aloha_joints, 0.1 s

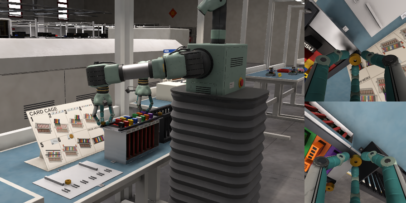R joints 92 28 -107 92 -114 87 -62, 528 -138 200, -1 0 -100, 16 -99 0, 30, tips 0 -23 147, 20 11 146, -20 11 147. L joints 81 37 -90 93 -130 102 104, 531 197 198, 0 0 -100, 19 98 0, 30, tips 0 23 146, 20 -11 147, -20 -11 146. Torso joints 456. Base. Camera -562 1376 627, 55 -81 -20, -83 -56 2
[1.408, 0.640, -1.570, 1.617, -2.266, 1.781, 1.809, 0.21, 0.000, 0.023, 0.146, 0.020, -0.011, 0.147, -0.020, -0.011, 0.146, 1.601, 0.489, -1.875, 1.598, -1.990, 1.519, -1.075, 0.21, 0.000, -0.023, 0.147, 0.020, 0.011, 0.146, -0.020, 0.011, 0.147, 0.456, 0.000, 0.000, 0.000]

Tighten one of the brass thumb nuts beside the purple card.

[1.404, 0.640, -1.562, 1.618, -2.271, 1.787, 1.855, 0.21, 0.000, 0.023, 0.146, 0.020, -0.011, 0.147, -0.019, -0.011, 0.146, 1.600, 0.490, -1.874, 1.598, -1.990, 1.519, -1.071, 0.21, 0.000, -0.022, 0.147, 0.020, 0.011, 0.146, -0.020, 0.011, 0.147, 0.456, 0.000, 0.000, 0.000]
